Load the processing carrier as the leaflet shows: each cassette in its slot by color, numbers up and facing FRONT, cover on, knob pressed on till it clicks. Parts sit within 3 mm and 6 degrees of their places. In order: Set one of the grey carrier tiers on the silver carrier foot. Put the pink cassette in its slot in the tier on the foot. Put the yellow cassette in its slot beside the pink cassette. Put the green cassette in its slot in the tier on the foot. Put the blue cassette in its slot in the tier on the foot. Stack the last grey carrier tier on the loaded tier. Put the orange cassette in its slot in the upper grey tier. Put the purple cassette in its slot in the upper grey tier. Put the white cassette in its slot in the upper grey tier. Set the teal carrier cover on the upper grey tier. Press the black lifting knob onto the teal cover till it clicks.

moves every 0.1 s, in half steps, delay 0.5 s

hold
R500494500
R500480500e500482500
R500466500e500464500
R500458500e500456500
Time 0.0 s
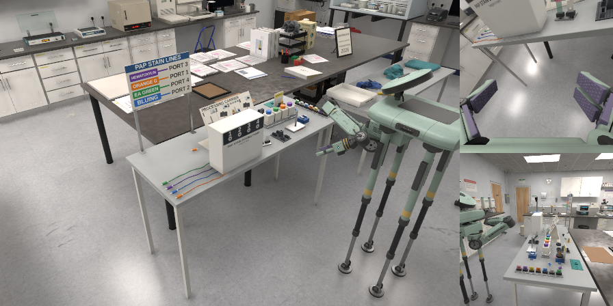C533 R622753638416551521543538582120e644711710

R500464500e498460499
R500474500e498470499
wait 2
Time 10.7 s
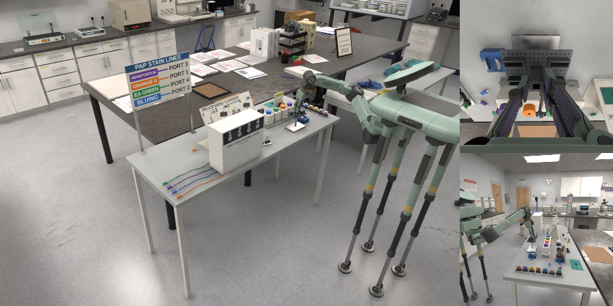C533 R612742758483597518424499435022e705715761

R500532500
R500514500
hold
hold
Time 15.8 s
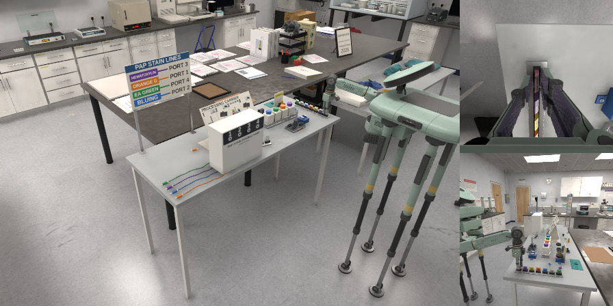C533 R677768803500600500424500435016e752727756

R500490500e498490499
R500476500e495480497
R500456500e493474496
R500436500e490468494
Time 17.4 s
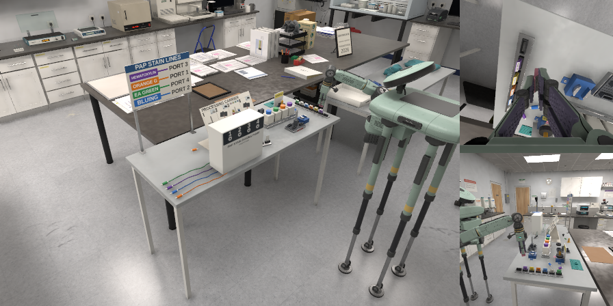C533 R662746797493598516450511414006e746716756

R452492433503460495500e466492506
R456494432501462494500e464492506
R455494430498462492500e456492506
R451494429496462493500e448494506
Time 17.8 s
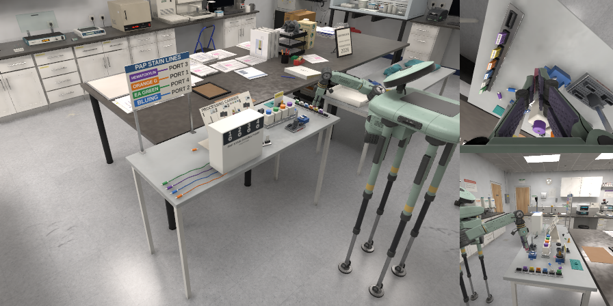C533 R649744786489597522476519405006e740714757

R444498427494462491500e436494507
R441500431491464490500e428496506
R429506434490464490500e413498504
R421510440489464488500e401502498
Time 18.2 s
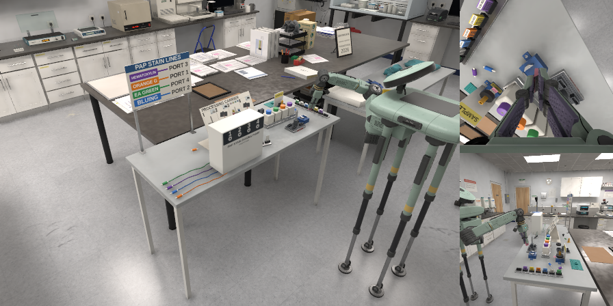C533 R637742770487597521508522403006e730712759

R412518446489464486500e390510495
R411528459489466486500e391518490
R433540478489472488500e418524492
R469550499492478492500e464530502
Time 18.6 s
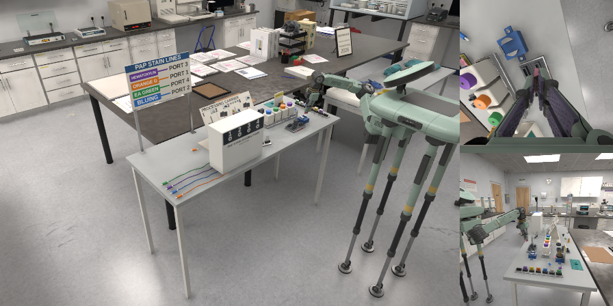C533 R627741757488598514533517407006e719711759

R502552516495488497500
R519548520
R518538514
R510520508
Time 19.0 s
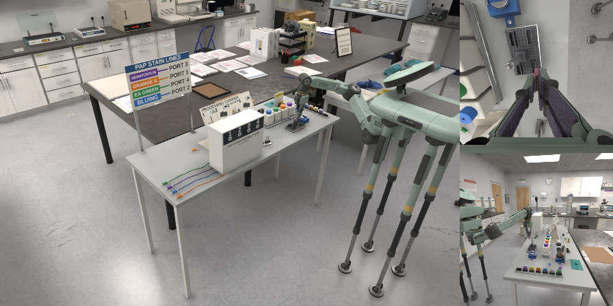C533 R609745745496600504557505418006e696712758

R505508503
hold
R500500502
hold
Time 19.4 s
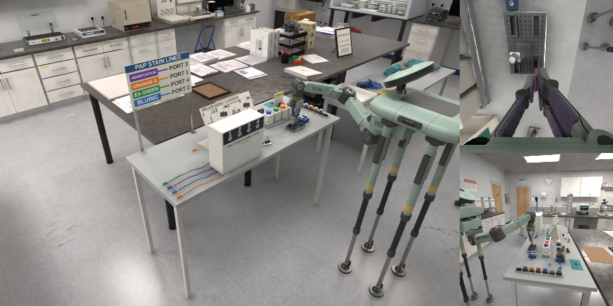C533 R607757747500600499565499424006e694720760

hold
R500508500
R498518500502500501500
R499528502
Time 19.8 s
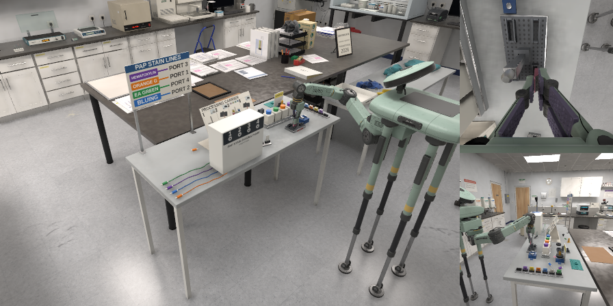C533 R608759748500600499565499424006e694721761

R500528500e509508504
R500518500
R500506500
hold
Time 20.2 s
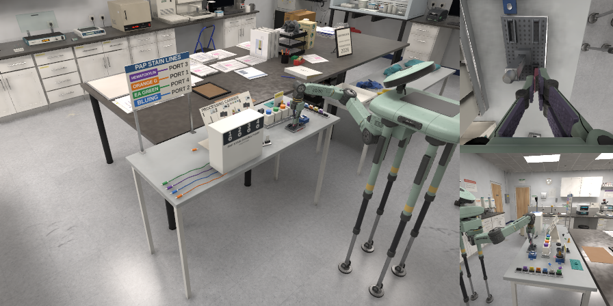C533 R608759748500600499565499424006e694721761

hold
R500500500500502500510
hold
R500500500500500500500
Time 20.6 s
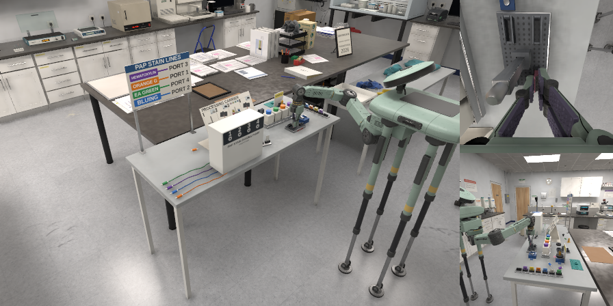C533 R608764748500600500565500424006e695723762

hold
R500496500
R500476498
R494454493
R479440482500498500500
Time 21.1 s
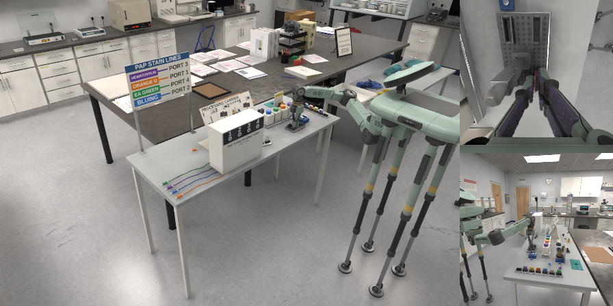C533 R608764748500600500565500424009e695723762

R468440468500500502500e462464478
R488456458503510505500e493466485
R521476456507520511500e535476500
R548494460508526517500e566488511
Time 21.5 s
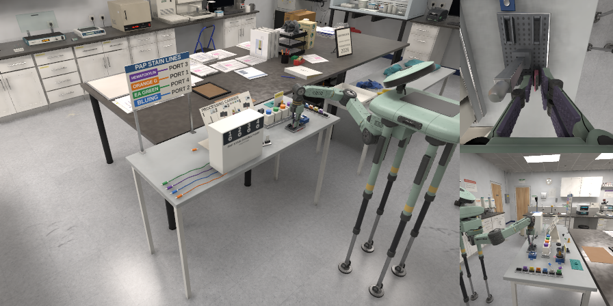C533 R608762748500600500565500424016e695722761

R558504460506528519500e579494513
R561508461502530518500e580496510
R560506459502532516500e575494505
R558504458500532516500e570492500
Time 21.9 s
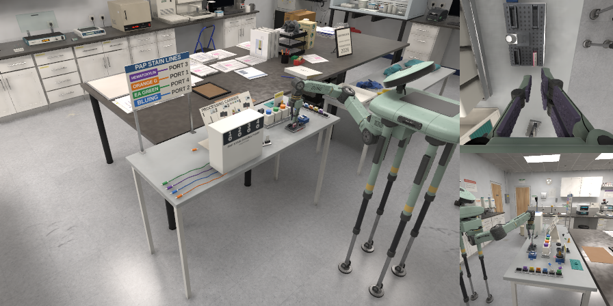C533 R604751742498600501563502423016e690715758

R556502456500530516500
R549498456498530517500
R545494455497530515500e537504500
R534492461496526511500e513516505
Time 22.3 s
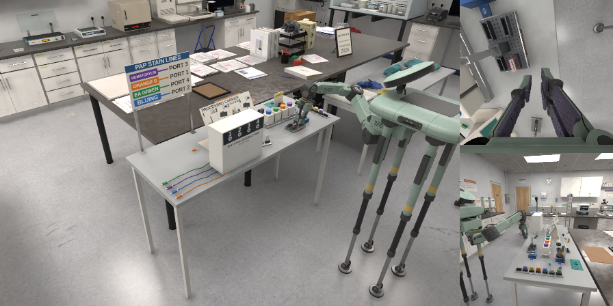C533 R615751734486599508546513412016e705713760

R522492470496518507500e505512505
R510494483497510505500e502504501
hold
R500500500
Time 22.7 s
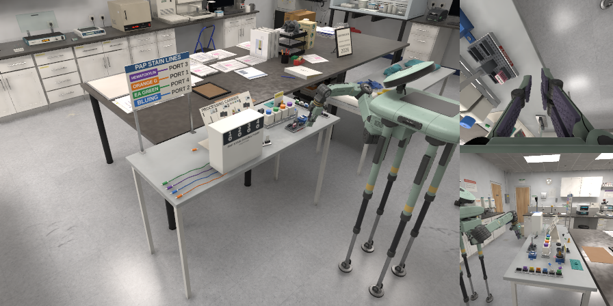C533 R627751724475596513522518404016e719711760

hold
hold
hold
B503500498
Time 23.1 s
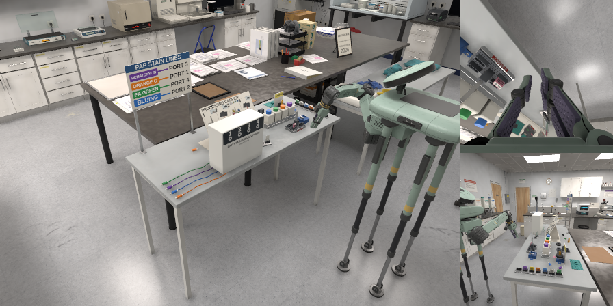C533 R632749718470594515507518402016e722713760

B511499490
B523498480
B535497469
B545496460
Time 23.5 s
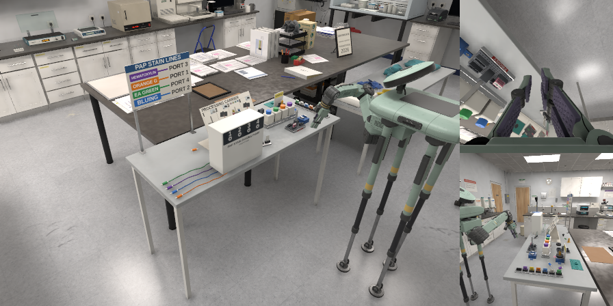C533 R632749718471594515507517402016e722713760

B554495452
B560495447
B564494443
B566493441
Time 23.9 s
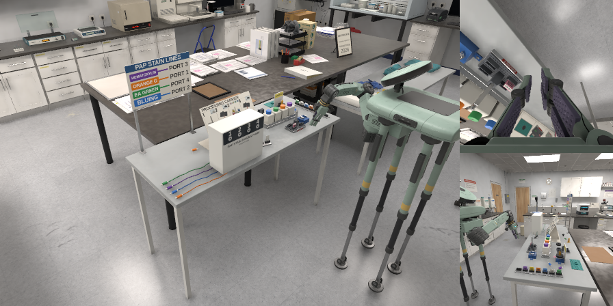C533 R632749728471594516503518402016e723713765

B565493442
B562493444
B556494450
B549495457
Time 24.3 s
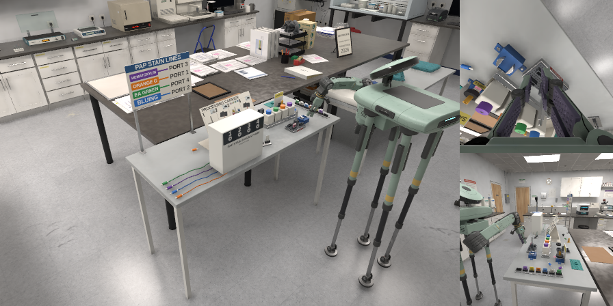C533 R636749764474594520488518402016e730713786

B540497464
B528498474
B516499485
hold
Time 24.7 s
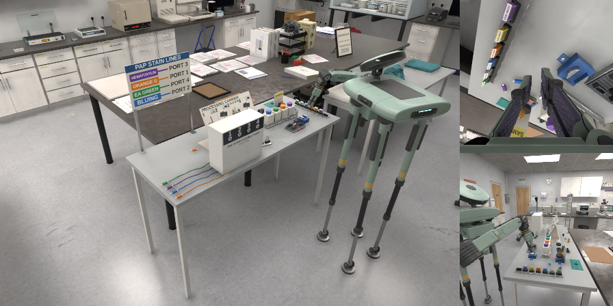C533 R646750806478595524472517406016e743713811

hold
hold
hold
hold
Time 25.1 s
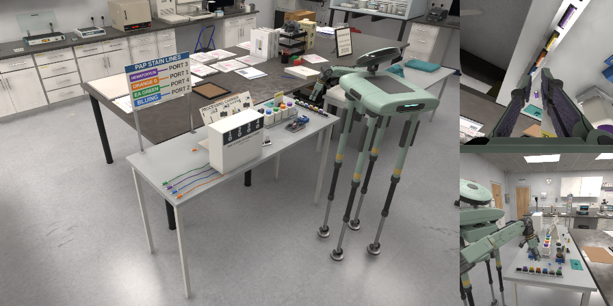C533 R655750828480595526463517409016e754713826

R503510495494510499500
R507518488487520499500
R511522485483528498500
R512520483481530496500
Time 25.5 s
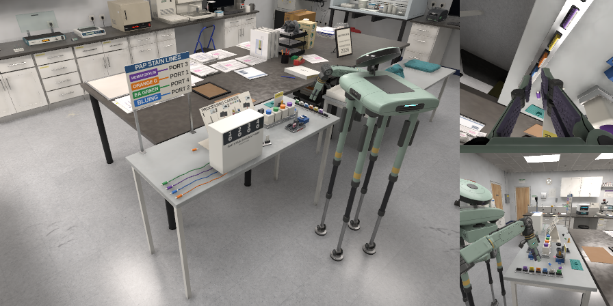C533 R656749828480594526463517409016e754713827

R512516483480532494500
R514512482480530492500
R514512482479530490500
R514512482479528488500
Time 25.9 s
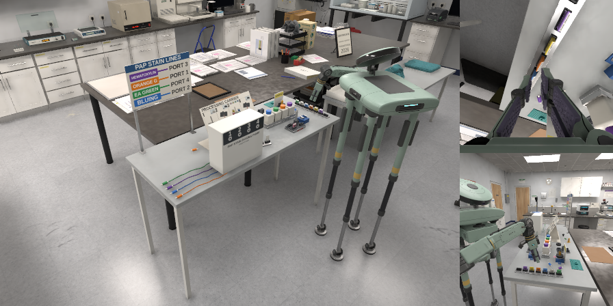C533 R657752827483596522454512412016e754713827

R511516485483522490500
R508518490490516492500e492506508
R505514495495508495500e493518514
R503508497e493522514
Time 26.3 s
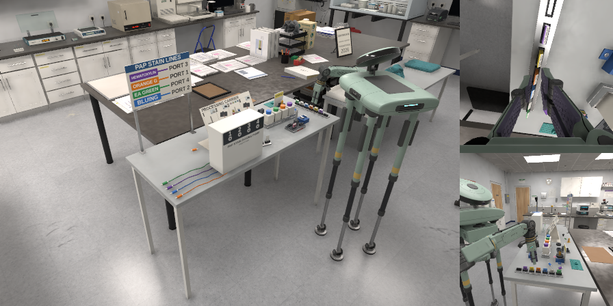C533 R660755823492599511435503424016e753711827

Re496514507
R500500500500500500500
hold
hold
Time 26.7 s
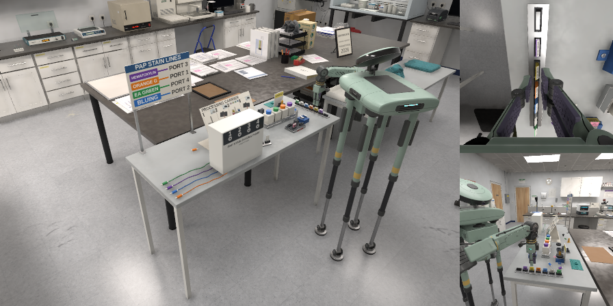C533 R662759821499600501425500434016e751710828

R500520500
R501538498498500499500
R501542498
R500534500
R500520500
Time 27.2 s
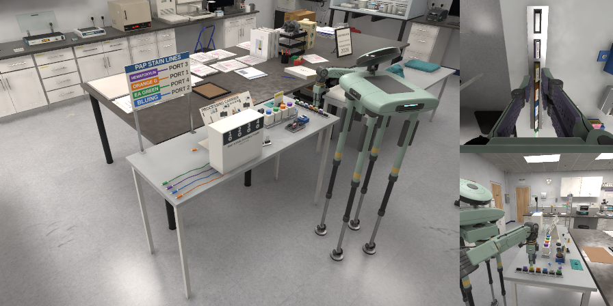C533 R662759820500600501424500435016e751714829

hold
hold
hold
hold
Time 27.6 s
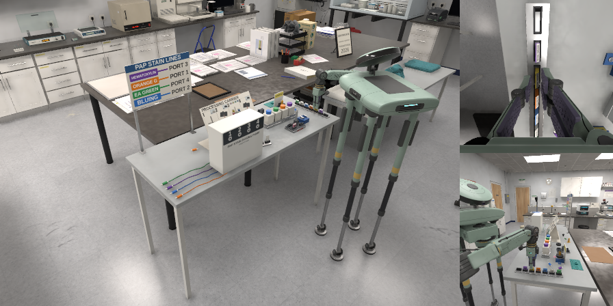C533 R662765820501600500424500435016e751716831

R500500500500500500484
hold
hold
hold
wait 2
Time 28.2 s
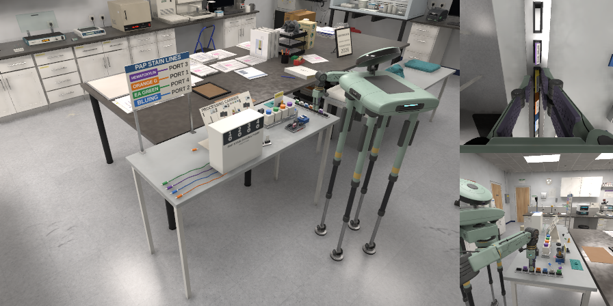C533 R662768820500600500424500435016e751718831

R500496500
R500484502
R500468502
R500446502
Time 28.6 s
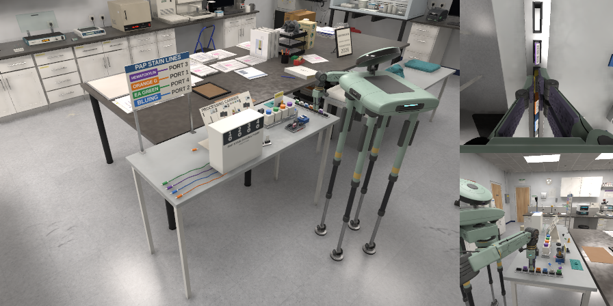C533 R662768820500600499424500435006e751718831

R498432499502498501500e493468489
R491436488505486505500e492472492
R480450476510472508500
R469468462510464510500
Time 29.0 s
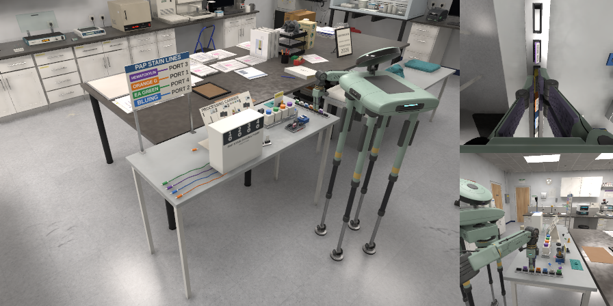C533 R662765820500600500424500435006e751717831

R458480452510464510500
R451486446510464510500
R446488443510464508500
R444490445510464508500e441482512
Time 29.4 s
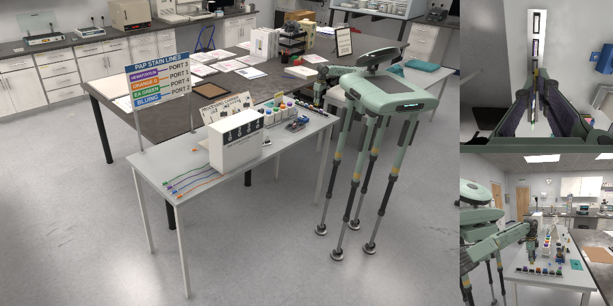C533 R661752819498600502429500429006e750712829

R440490446508462506500e437482510
R439490450508462506500e428494517
R438490453507460504500e410516527
R439488457505462503500e410516521
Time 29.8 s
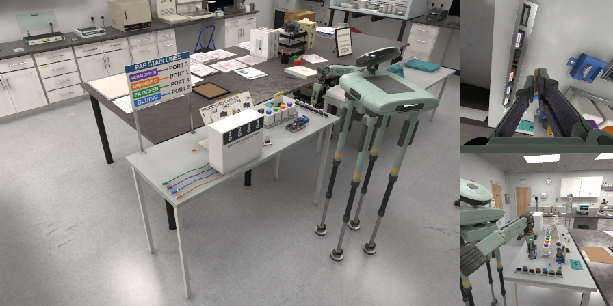C533 R652748808489599509450503413006e742710832

R437488457504462501500
R437486457504462499500
R436486453502462500500
R433488450501462498500
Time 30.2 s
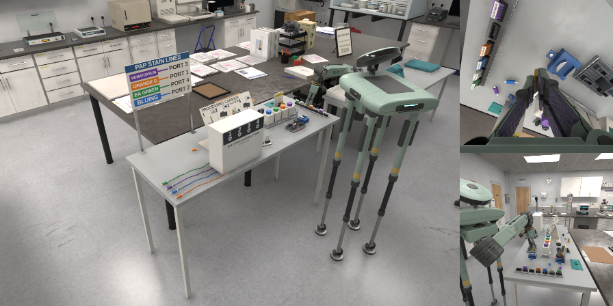C533 R639746797482598512476507403006e728707834

R432492444501462496500
R430496436500462492500e392504478
R430500430500462490500e381518472
R433510423499464488500e382516460
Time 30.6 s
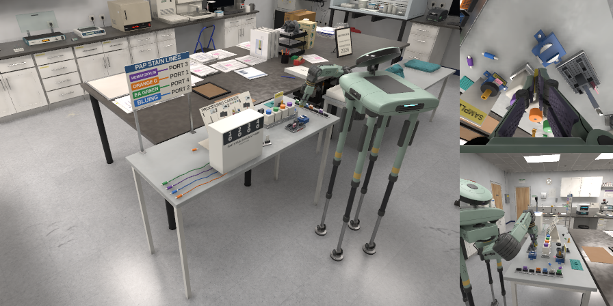C533 R625743787480597509505510401006e708707836

R438518418499466486500
R447528420500466484500
R460536431500468484500
R485544462499476486500
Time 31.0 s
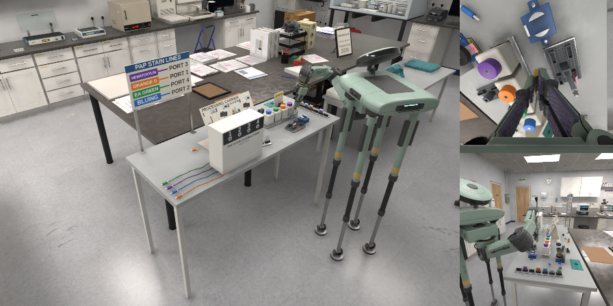C533 R611741775483598504533509406006e687707832

R507548494498486490500
R519548512e511524522
R520542516500498498500e520518524
R515526511e514510515
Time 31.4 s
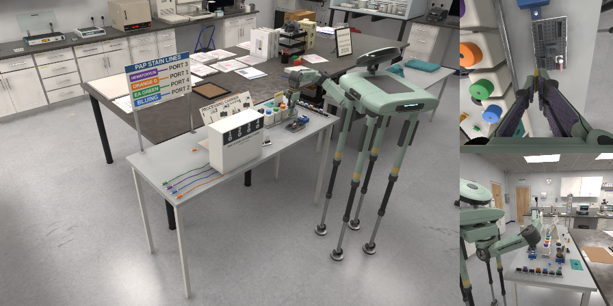C533 R598746757495600501557503418006e663710822

R508514506
hold
hold
hold
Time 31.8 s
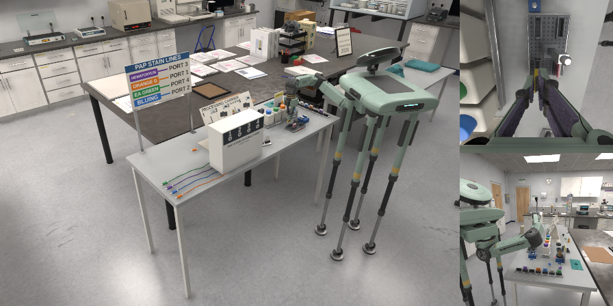C533 R599756756501600500565499424006e657715820

hold
hold
R500500498
hold
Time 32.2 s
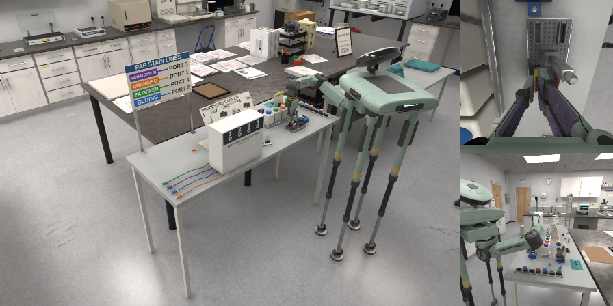C533 R601759757502600500565499424006e659717823

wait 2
R501504498500500502500
R501510496501500504500
R501514498
R500516500500500502500
R500520500
R500522500
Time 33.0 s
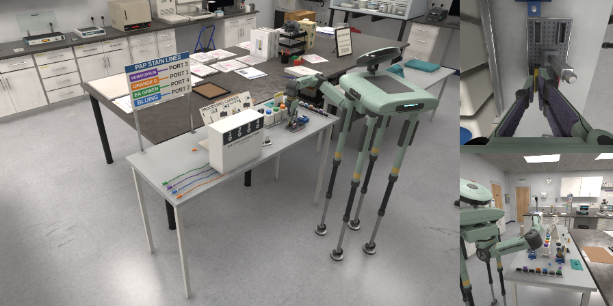C533 R601759757502600500565499424006e659717822

R500514500
hold
hold
R500500500500500500510
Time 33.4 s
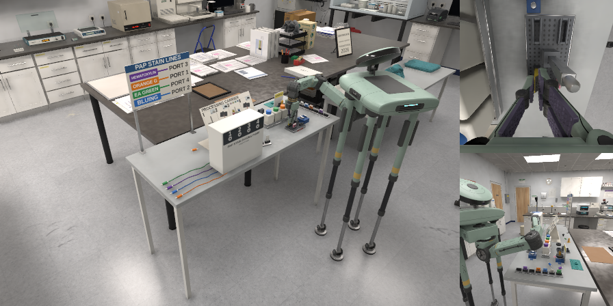C533 R601762756499600501565501424006e659718823

hold
hold
hold
hold
hold
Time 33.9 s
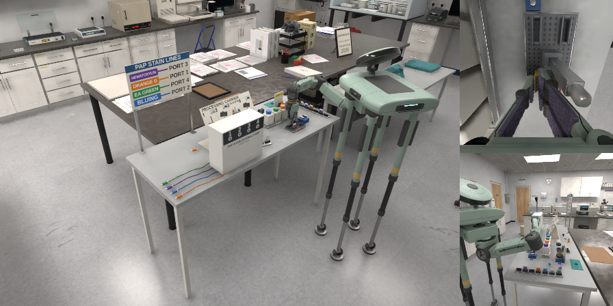C533 R601764756499600501565501424006e659719824

R498486499
R493462497
R483442488e488466476
R467434473500502502500
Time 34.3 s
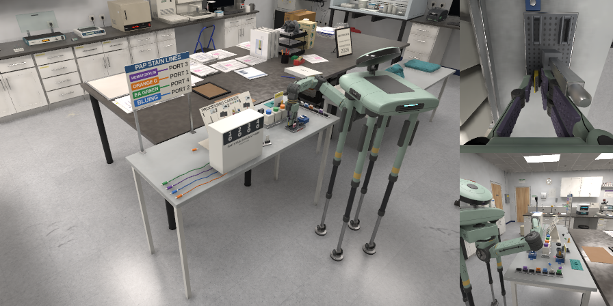C533 R601764756499600501565501424016e659719824

R467438481501510506500
R481444508501522512500
R500450545500530518500
R513450573500534518500e570472537
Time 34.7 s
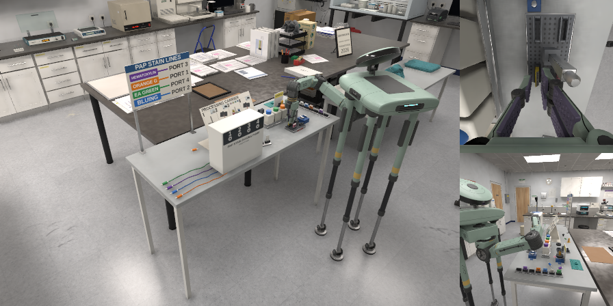C533 R600759756499600501565501424016e659718823

R520454588502534516500
R524458593501536514500
R525466599501536514500
R525472601501536512500e579496533
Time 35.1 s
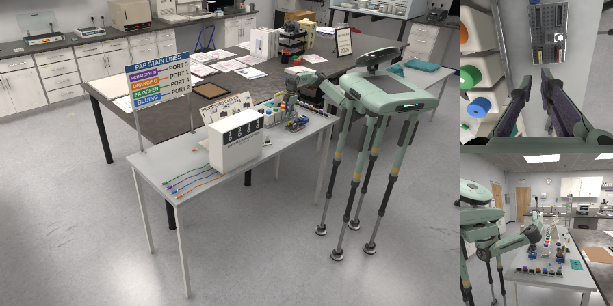C533 R595746755493600502556505417016e657710817

R527480600500536508500e576498528
R527486598499538506500e569502525
R526496595499538506500e565506522
R527504592499536504500e562508519
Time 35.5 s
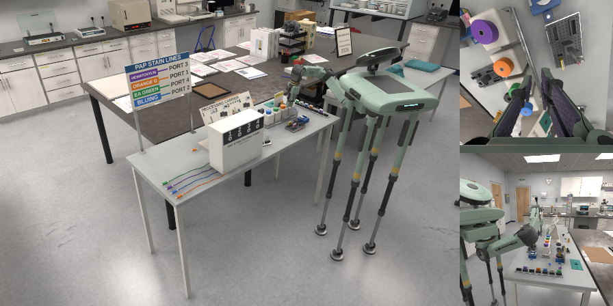C533 R599736774482598505531511406016e673706826

R531510591497538503500e559510515
R533514591496538501500e555512514
R536520592496538499500e550514513
R539524589493538497500e548516512
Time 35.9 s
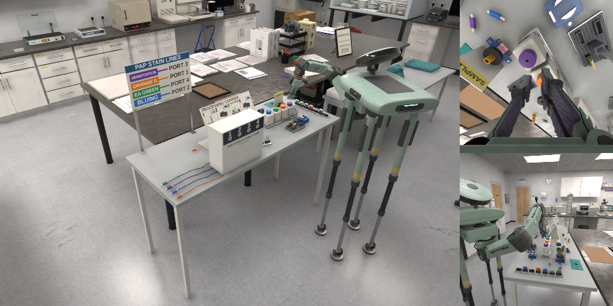C533 R605732795477597510504511401016e689706833

R542528591493538496500e545518510
R546534592492536494500e543520509
R548538592490536492500e541522507
R549542587488534491500e534522506
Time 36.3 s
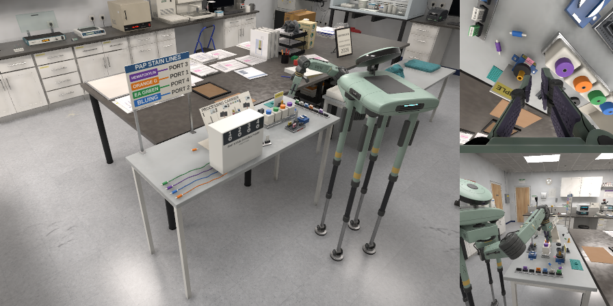C533 R611735815479597514476508403016e702709836

R548548583487534489500
R544556574487534489500
R533558554487528489500
R520550532490522490500
